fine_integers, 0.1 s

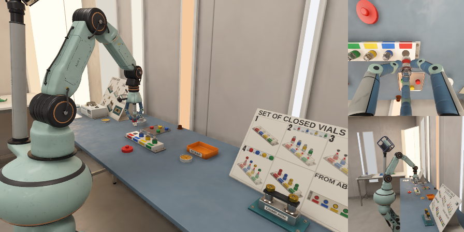R 433 100 123, 0 0 -100, 59 81 0, 21, tips 0 -18 146, 17 10 146, -16 9 146. Base. Camera -341 -869 491, 72 63 -28, 66 -75 2
43305,10020,12276,-9725,-29836,-59,2053,0,-1760,14617,1655,964,14637,-1568,891,14633,0,0,0

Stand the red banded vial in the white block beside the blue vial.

43325,9952,11881,-9725,-29834,-59,610,0,-476,14011,26,-9,13712,79,-40,13729,0,-1,0
